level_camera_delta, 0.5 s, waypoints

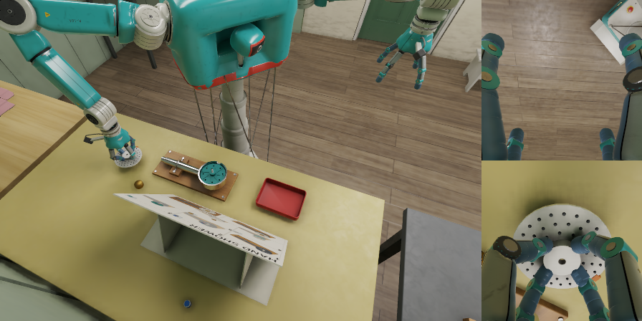R -443 745 579, 0 100 0, 51 1 86, 29, tips 0 -21 122, 21 0 122, 0 22 123, -22 0 123. L 463 466 663, 0 100 0, -90 0 -44, 126, tips 0 73 123, 73 0 123, 0 -73 123, -73 0 123. Base. Camera 792, -2 81 59, 100 2 0

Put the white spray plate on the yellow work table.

R500531499500500500485t500510496i486499495m500486494r514499494 L500500500
